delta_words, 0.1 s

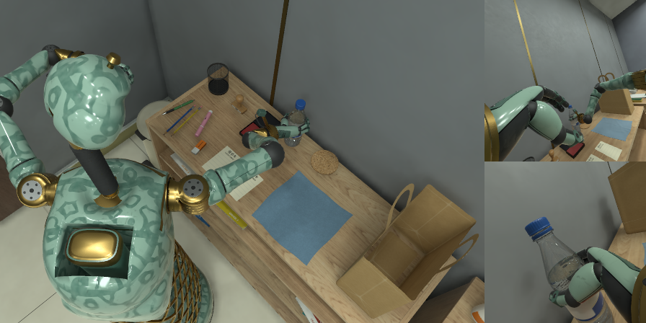R 216 1093 781, 41 26 87, 90 0 -43, 41, tips 11 13 104, 17 66 104, 3 68 105. L -314 878 720, 62 65 -45, -78 56 -27, 49, tips 12 -9 105, 18 -70 106, 4 -71 105. Camera 1242, 2 87 49, 100 -3 0

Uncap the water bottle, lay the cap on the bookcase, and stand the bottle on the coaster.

R left 49 up 2 near 5 ccw 8 close 15t504530492i500481497m500488497 L right 7 down 6 tipaway 6 cw 4 tipleft 3 open 1t500500500i500500500m500500500
